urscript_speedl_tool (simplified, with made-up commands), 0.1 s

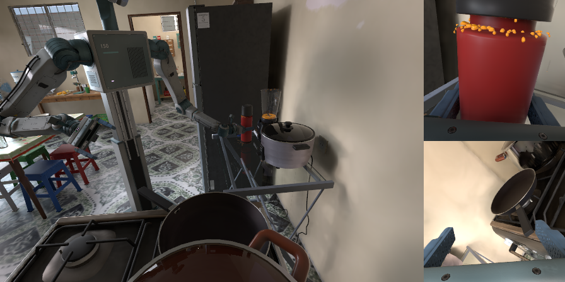R -403 273 635, 87 19 -46, -46 66 -59, 110. L 228 508 1310, 87 10 48, 48 1 -88, 74. Camera 1422, -2 42 91, 100 6 0

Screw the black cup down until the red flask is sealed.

right: speedl(in_tool([0.000, 0.000, 0.000, 0.00, 0.00, 0.00]), a=5)
right: rq_move(0)
left: speedl(in_tool([0.007, 0.076, -0.155, -0.68, -0.09, 0.10]), a=5)
left: rq_move(107)
